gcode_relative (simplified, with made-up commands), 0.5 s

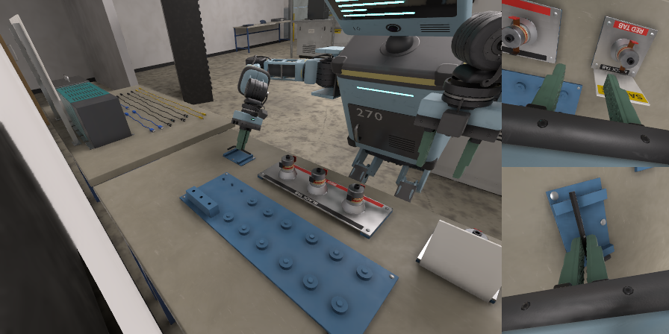R 482 -348 915, 50 4 -87, 87 -1 50, 6. L 483 239 1075, -1 0 -100, 1 100 0, 48. Base. Camera 994 293 1347, -55 -64 -54, -72 69 -7

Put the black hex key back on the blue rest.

T1 G91 G1 X0.9 Y-0.2 Z-8.0 A0.0 B0.0 C0.0 S0.2
